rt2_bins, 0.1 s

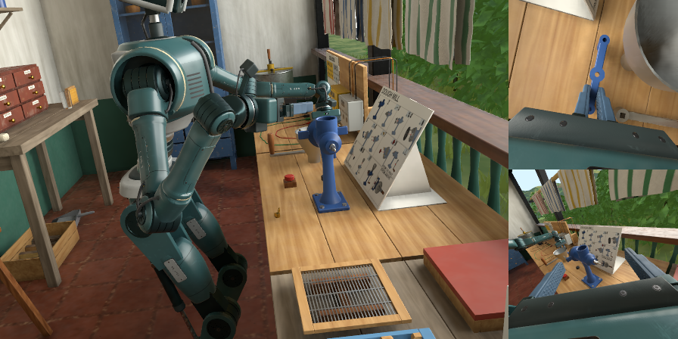R 380 -324 356, 60 79 -14, 80 -60 1, 110. L 507 429 43, 5 -42 -91, -99 -12 0, 13. Base. Camera 418 -1310 560, -11 94 -33, 99 8 -11

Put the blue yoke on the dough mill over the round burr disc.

0 128 128 128 128 128 128 0 132 130 135 128 128 128 241 128 128 128
